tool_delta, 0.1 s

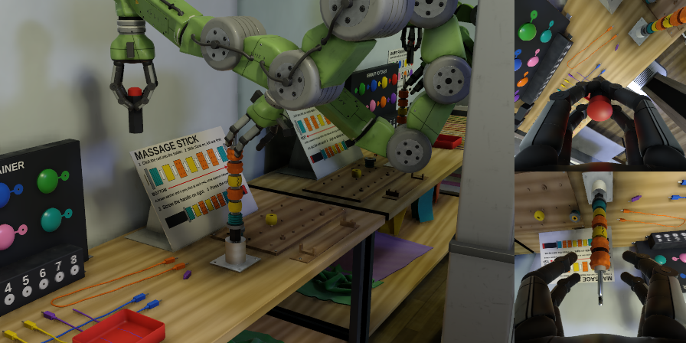R -29 365 1503, -47 80 38, -63 0 -78, 65, tips 18 -40 147, 18 41 147, -18 40 147, -18 -40 146. L -265 237 1352, 0 100 0, 100 0 8, 0, tips 18 7 146, 18 -7 146, -18 -9 145, -18 6 145. Base. Camera 1414, 0 28 96, 100 0 0

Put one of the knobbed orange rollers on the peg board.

R496500502500499500499t500500500i500500500m500500500r500500500 L500500500t499491496i502515492m502513493r502486493 B500500500
